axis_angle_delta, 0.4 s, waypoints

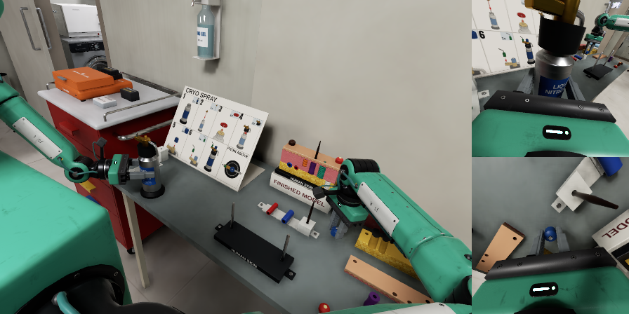R 658 -381 40, 0 0 -100, 73 68 0, 25. L 539 216 96, 66 -74 -8, -75 -67 0, 60. Base. Camera 49 -330 591, 76 37 -53, 47 -88 7

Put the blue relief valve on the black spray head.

right position: -0.5 3.2 10.2; rotation: 0.33 -0.94 0.10 5.0; gripper: 0.0
left position: -0.1 0.0 0.0; rotation: 0.00 0.92 -0.38 0.2; gripper: 5.1
base: 0.0 0.0 0.0
